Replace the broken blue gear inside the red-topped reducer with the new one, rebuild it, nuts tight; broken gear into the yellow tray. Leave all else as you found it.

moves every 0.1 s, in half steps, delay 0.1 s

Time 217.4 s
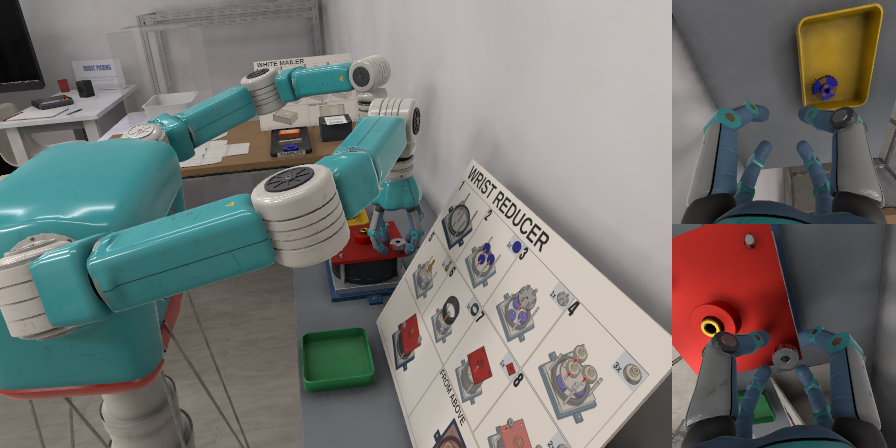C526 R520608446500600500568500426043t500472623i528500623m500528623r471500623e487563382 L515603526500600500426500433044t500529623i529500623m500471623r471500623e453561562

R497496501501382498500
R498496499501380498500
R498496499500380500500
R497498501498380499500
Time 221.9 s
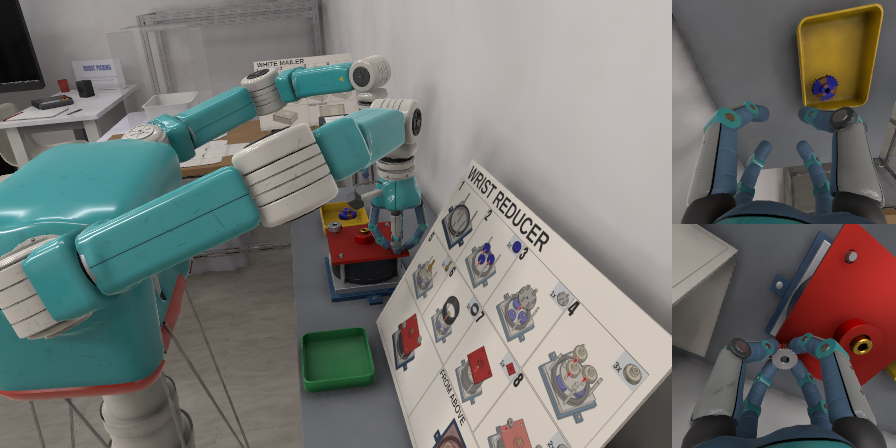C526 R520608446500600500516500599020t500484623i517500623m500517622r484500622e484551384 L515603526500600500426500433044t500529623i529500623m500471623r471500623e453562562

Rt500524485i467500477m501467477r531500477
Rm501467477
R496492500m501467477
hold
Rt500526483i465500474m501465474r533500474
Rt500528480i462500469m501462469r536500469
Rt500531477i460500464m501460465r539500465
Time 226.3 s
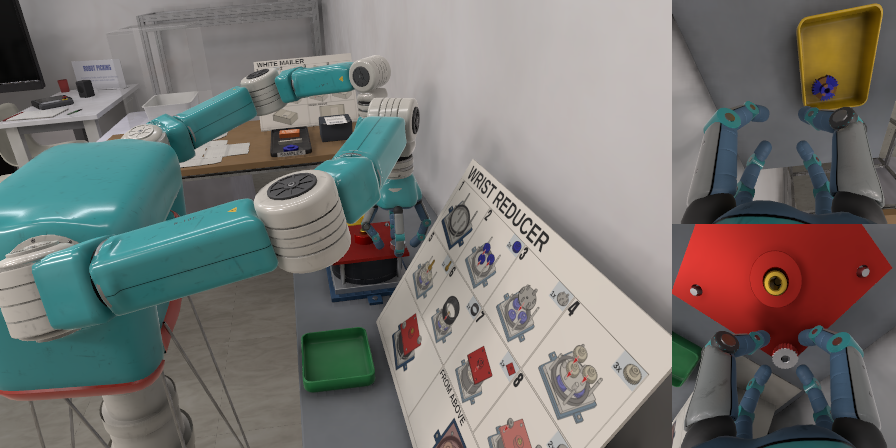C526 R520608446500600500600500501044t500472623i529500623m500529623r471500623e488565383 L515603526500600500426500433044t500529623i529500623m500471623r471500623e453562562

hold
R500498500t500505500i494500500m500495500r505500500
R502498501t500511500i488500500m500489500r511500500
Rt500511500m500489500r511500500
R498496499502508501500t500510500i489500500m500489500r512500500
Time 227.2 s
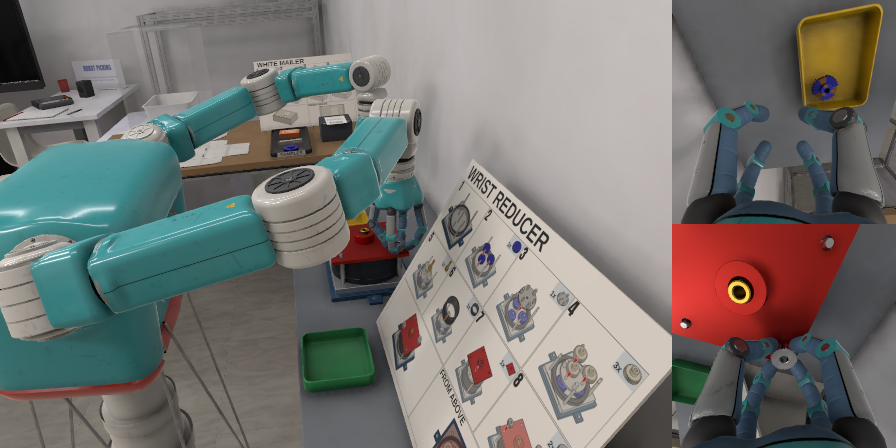C526 R521608446500600500590500456021t500483623i517500622m500517622r483500622e488563383 L515603526500600500426500433044t500529623i529500623m500471623r471500623e453561562

R498494499500620500500t500529477i461500464m500462466r538500466
R498494499500620500500t500528478i462500465
R498494499500618500500
R498494499500618500500
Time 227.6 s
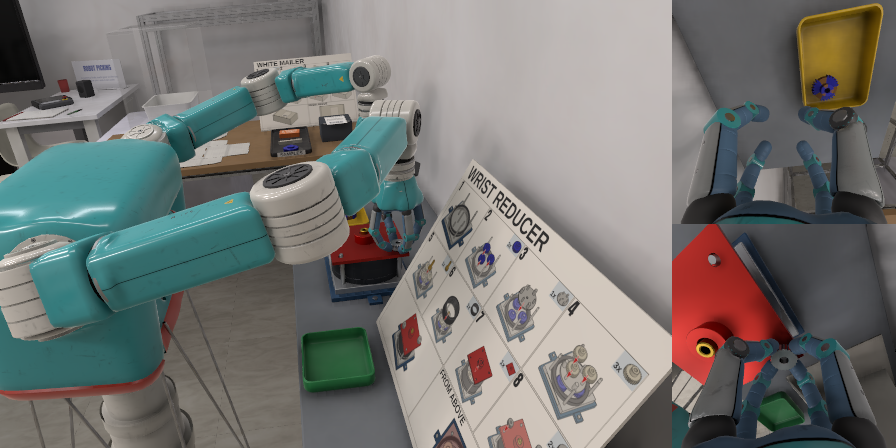C526 R521609446500600500522500403020t500484622i516500622m500517622r483500621e487562382 L515603526500600500426500433044t500529623i529500623m500471623r471500623e453562562

R498494499499618502500
R498494499500618500500
R498494499500620500500
R497494501500620500500
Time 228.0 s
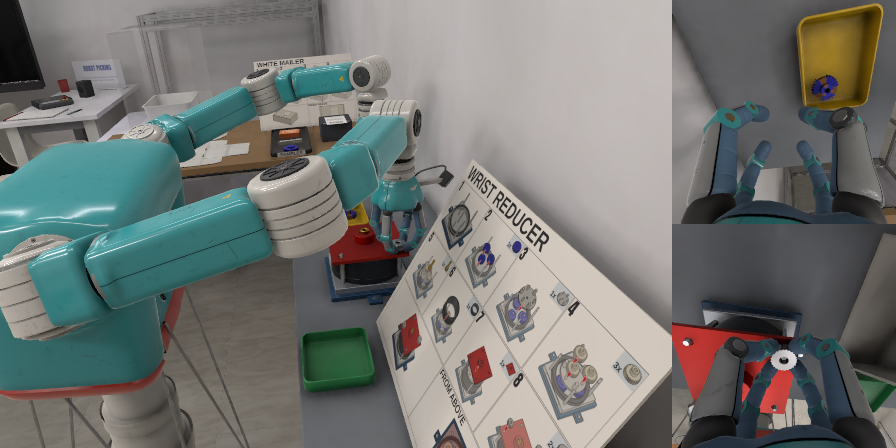C526 R521609446500600500431500428020t500484622i516500622m500517622r483500622e487560383 L515603526500600500426500433044t500529623i529500623m500471623r471500623e453562562

R497494501500618500500
R497494501500618500500
R497494501500618500500
R497494501500618500500
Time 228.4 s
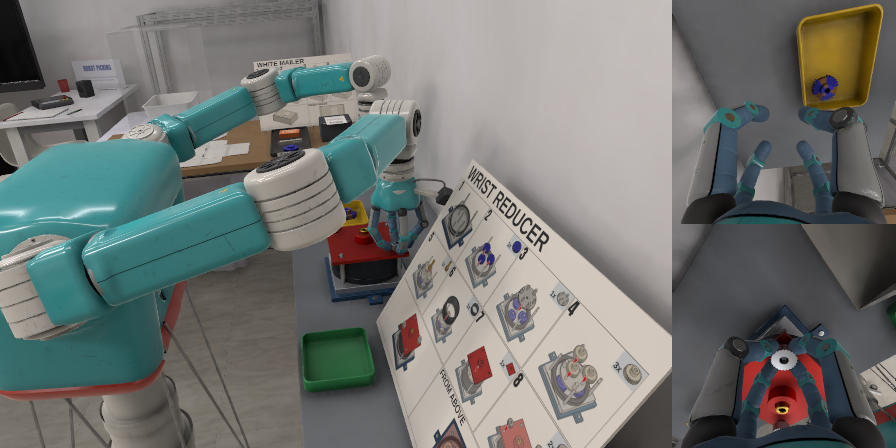C526 R521609446500600500400500497020t500484621i516500622m500517622r483500621e486558383 L515603526500600500426500433044t500529623i529500623m500471623r471500623e453562562

R497492501500620500500
R497492501502620501500
R497494501500620500500
R497494501500620500500
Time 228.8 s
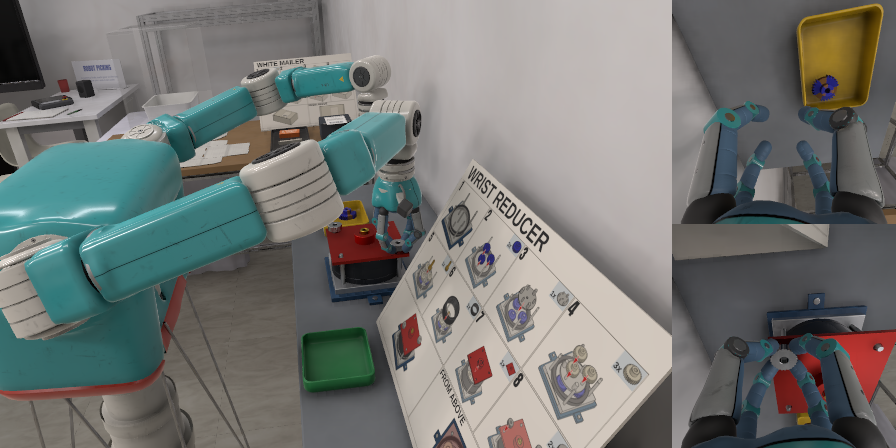C526 R520609446500600500434500576020t500484621i516500622m500517622r483500621e485555383 L515603526500600500426500433044t500529623i529500623m500471623r471500623e453562562

R497492501500620500500
R498492499500612500500
R498494499500572500500
hold
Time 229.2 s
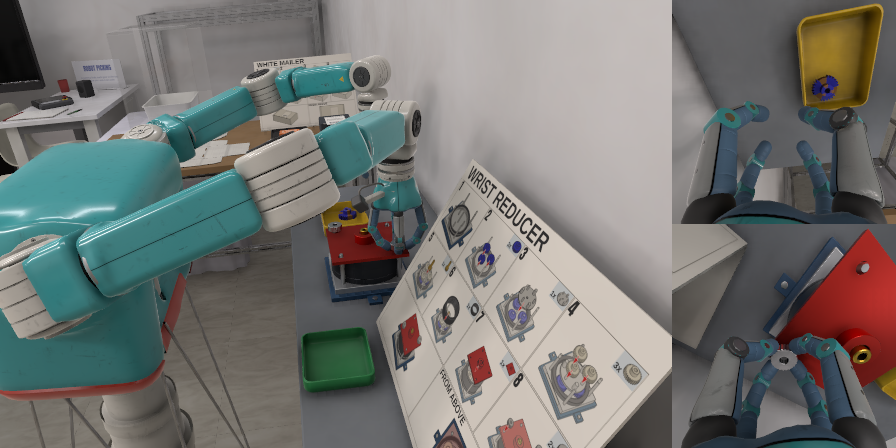C526 R520609446500600500509500600020t500484621i516500622m500517622r483500621e484552384 L515603526500600500426500433044t500529623i529500623m500471623r471500623e453562562

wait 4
R498492499
R498490499
hold
hold
Rt500515491i477500486m500477486r523500486
Rt500499500i499500500m500499500r501500500
Rt500498500i501500500m500501500r499500500
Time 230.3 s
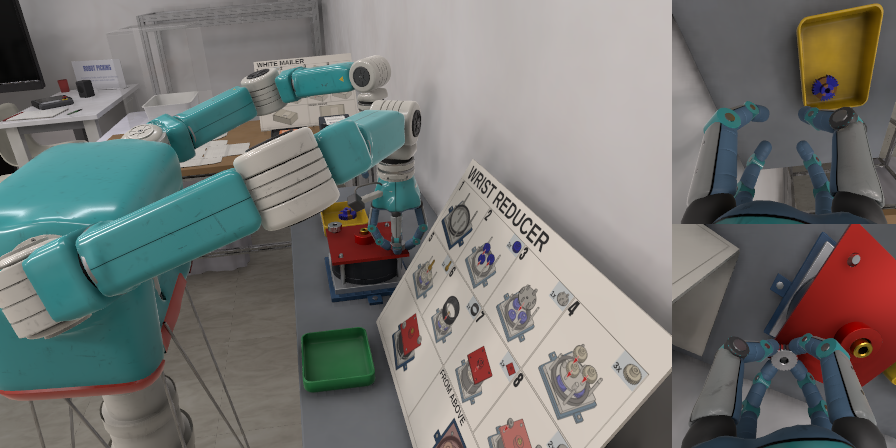C526 R520609446500600500513500599020t500484621i516500622m500518622r483500622e484552384 L515603526500600500426500433044t500529623i529500623m500471623r471500623e453562562

Rt500497500i502500500m500502500r498500500 L496498495
Rt500497500i503500499m500502499r497500499 L489496479500494500500
R497494501t500492501i508500500m500507500r493500500 L481492455500488500500
R497478498i510500500m500507500r492500501 L470488430500482500500
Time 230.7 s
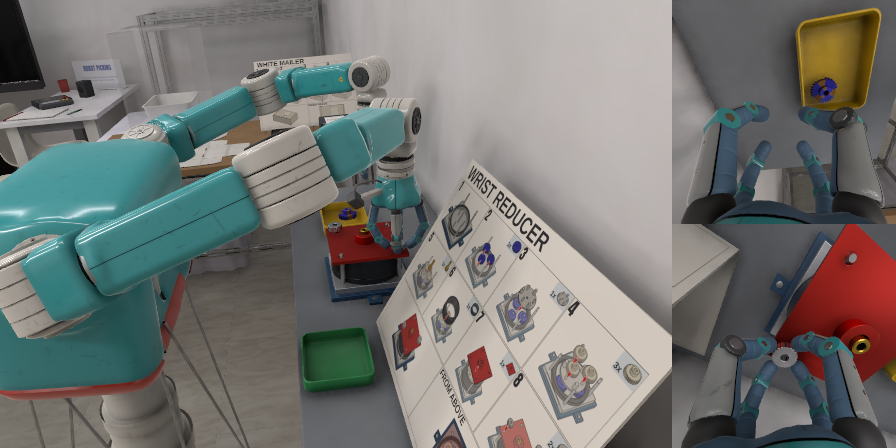C526 R520608446500600500515500599027t500480622i520500623m500521622r480500622e484552384 L514603525500600500427500432044t500529623i529500623m500471623r471500623e453561562

R496456495500498500500t500494501i507500501m500506501 L464488410500478500500
R492434483500492500500t500497501m500504501r496500501 L459486399500476500500e518482467
R485422467500482500500t500498500 L456486396500474500500e520478460
R473434441500468500500 L455486397500474500500e520478456
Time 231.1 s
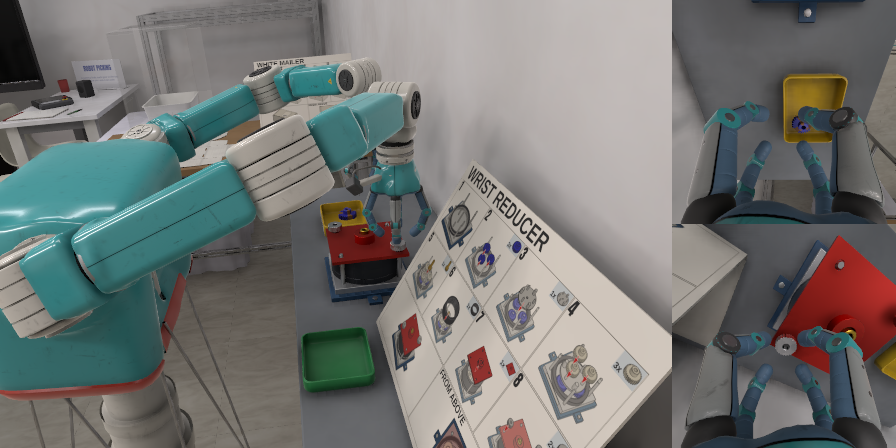C526 R520599444500600500512500599041t500473623i528500623m500527623r473500623e483548383 L507601507500600500438500421044t500529623i529500623m500471623r471500623e456559557

R465456420500456500500t500499500 L455488397500474500500
R463480407500448500500 L456488396500472500500
R461498403500446500500 L458492397500474500500
R461512403499446502500 L462508409497476501500
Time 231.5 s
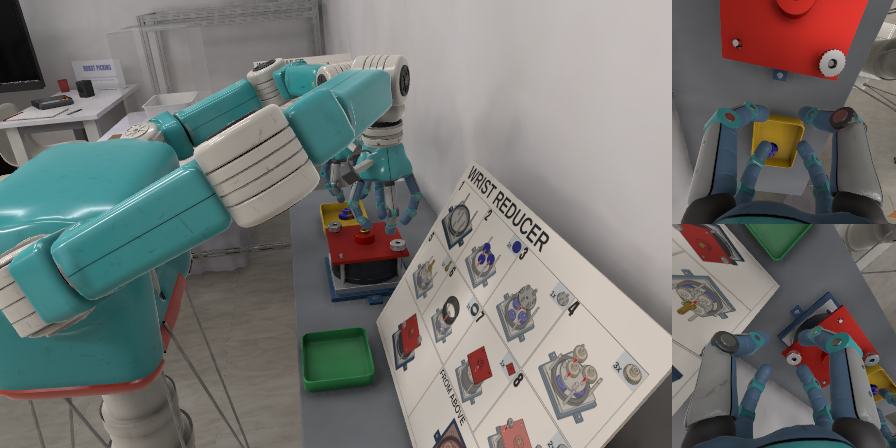C526 R514590428501600500482500598043t500472623i528500623m500528623r472500623e480543365 L498599484500600501455501411044t500529623i529500623m500471623r471500623e461554546

R461520403499446502500 L468528426497480501500
R462530409500448500500 L481540458
R463536411500450500500e460518412 L492542486500496500500
R465536415500452500500 L497526501
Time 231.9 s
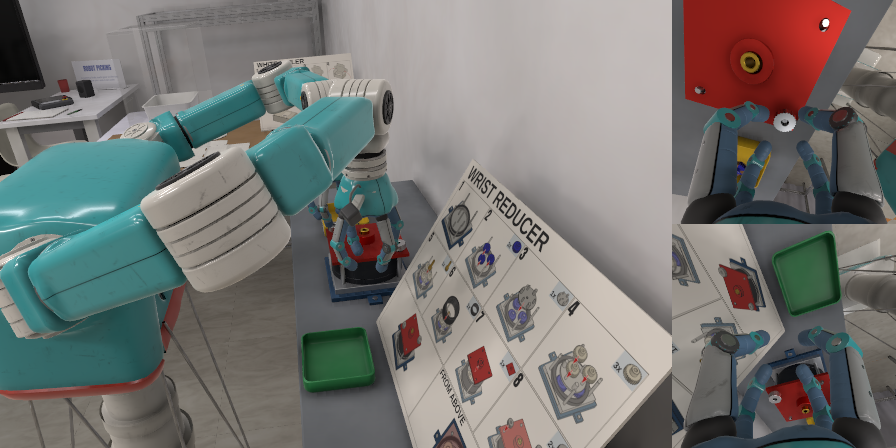C526 R506595407500600501445500583044t500471623i528500623m500528623r472500623e474546343 L492604468500600500468500405044t500529623i529500623m500471623r471500623e465555536

R467532423500456500500
R474524439500466500500 L498498499
R483516459498478499500
R491508480497488501500
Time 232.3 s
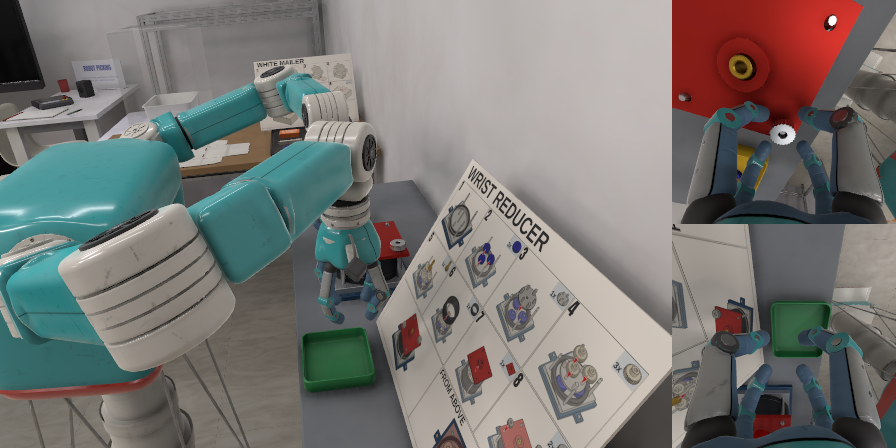C526 R499602391500600501421500562044t500471623i528500623m500528623r472500623e465550328 L492608468500600500469500405044t500529623i529500623m500471623r471500623e466557536

hold
R498496499
hold
hold
